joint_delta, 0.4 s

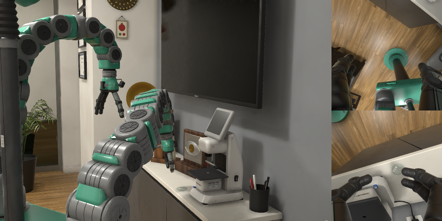R joints 4 22 -15 6 3 28 -12, 785 -13 117, 10 -11 -99, 80 60 1, 55, tips 0 -37 134, 12 35 136, -12 35 136. L joints -12 4 1 19 -2 31 90, 517 130 401, 0 0 -100, -19 -98 0, 126, tips 0 75 145, 12 -74 147, -12 -74 147. Camera -662 -851 595, 85 51 -12, 52 -86 1

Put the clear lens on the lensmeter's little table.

R436544551466413506508501t500500500i500500500m500500500 L500500501500500500500500
